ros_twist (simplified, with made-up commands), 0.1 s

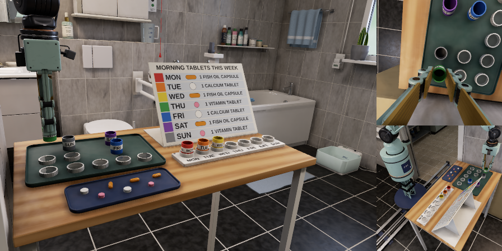R 915 301 90, 1 0 -100, -100 0 -1, 34. Camera 52 356 356, 81 -50 -30, -51 -86 6

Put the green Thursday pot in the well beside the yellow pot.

twist: {linear: {x: -0.082, y: -0.209, z: 0.062}, angular: {x: 0.00, y: 0.00, z: 0.00}}
gripper: {position: 0.026}
